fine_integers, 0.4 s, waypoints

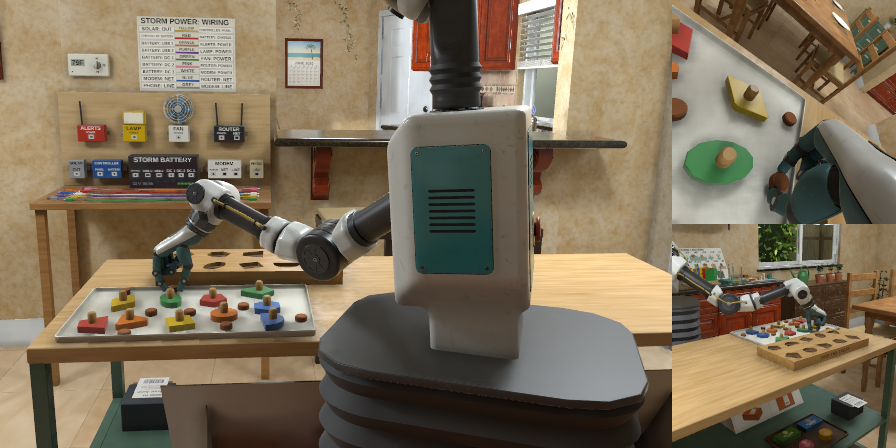R 670 -347 22, 0 0 -100, 96 29 0, 8, tips 15 30 124, 15 64 125, 6 43 72, -10 41 63, -21 39 57. Base. Camera -95 854 461, 30 -93 -21, -95 -31 2
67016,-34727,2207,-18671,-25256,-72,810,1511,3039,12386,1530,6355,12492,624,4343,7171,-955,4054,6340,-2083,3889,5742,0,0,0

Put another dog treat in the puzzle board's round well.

65498,-37571,7802,-19058,-24985,-68,0,1598,3572,12275,1643,5835,12384,629,4350,6709,-951,4053,5889,-1983,3889,5442,0,-2,-1
